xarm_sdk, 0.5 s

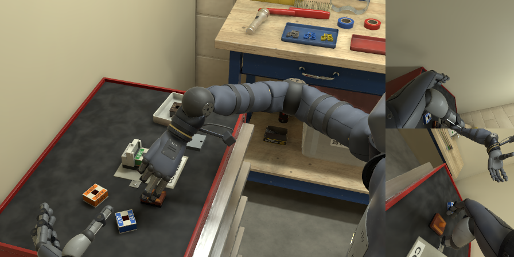R 575 -102 47, 46 1 -89, -2 100 0, 51, tips 15 14 125, 24 80 125, 6 80 125, -10 40 66, -21 39 59. L 592 192 254, 12 -98 16, -97 -8 21, 96, tips 15 12 123, 21 -106 124, 4 -106 125, -13 -107 122, -28 -104 102. Camera 217 728 918, 24 -75 -61, -95 -30 0
right.set_servo_cartesian([575.5, -101.8, 47.4, -179.9, 27.2, -178.9])
right.set_gripper_position(455)
right.move_thumb(15.1, 13.6, 124.5)
right.move_index(23.9, 80.0, 125.3)
right.move_middle(6.1, 80.1, 125.3)
right.move_ring(-9.8, 39.8, 65.7)
right.move_little(-21.4, 38.8, 59.4)
left.set_servo_cartesian([592.3, 192.3, 254.1, 53.2, -74.5, 42.7])
left.set_gripper_position(850)
left.move_thumb(15.0, 12.0, 123.1)
left.move_index(21.1, -105.6, 124.2)
left.move_middle(4.0, -106.2, 125.3)
left.move_ring(-12.6, -106.9, 121.5)
left.move_little(-28.1, -104.4, 102.2)

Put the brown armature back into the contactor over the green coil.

right.set_servo_cartesian([575.6, -101.9, 18.7, -179.7, 26.9, -179.2])
right.set_gripper_position(317)
right.move_thumb(15.2, 21.2, 124.5)
right.move_index(23.9, 71.1, 125.3)
right.move_middle(6.0, 71.0, 125.3)
right.move_ring(-9.9, 40.3, 65.7)
right.move_little(-21.0, 39.0, 58.7)
left.set_servo_cartesian([592.3, 192.2, 254.1, 53.0, -74.5, 42.9])
